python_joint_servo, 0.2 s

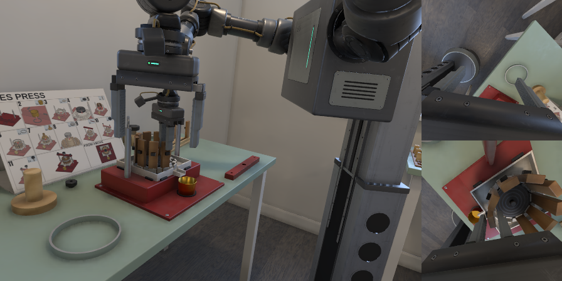R joints 100 1 -119 96 -60 7 -39, 487 -36 913, 0 0 -100, 68 -73 0, 25. L joints 128 52 -128 124 -72 15 -120, 430 371 1056, 0 0 -100, 99 -11 0, 110. Torso joints 777. Base. Camera 339 797 1174, 1 -96 -27, -100 -4 9
right.servo_j([1.737, 0.020, -2.083, 1.669, -1.051, 0.119, -0.681])
right.gripper.move(0.025)
left.servo_j([2.233, 0.916, -2.237, 2.163, -1.262, 0.256, -2.098])
left.gripper.move(0.110)
torso.move(0.777)
base.move(0.000, 0.000, 0.000)

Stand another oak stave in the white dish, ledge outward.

right.servo_j([1.755, 0.024, -2.070, 1.683, -1.061, 0.131, -0.672])
left.servo_j([2.234, 0.917, -2.237, 2.164, -1.262, 0.256, -2.099])
